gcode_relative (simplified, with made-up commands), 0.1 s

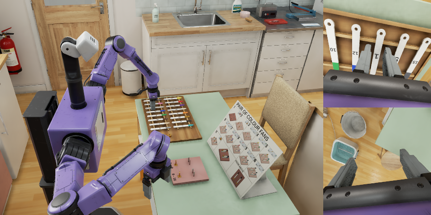R 383 -316 1052, 0 0 -100, 68 74 0, 94. L 364 548 829, -1 0 -100, -15 99 0, 28. Base. Camera 372 -1055 1910, 3 83 -56, 100 -3 1

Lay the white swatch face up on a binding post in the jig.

T2 G91 G1 X0.0 Y0.0 Z0.0 A-0.1 B-0.1 C0.0 S27.8
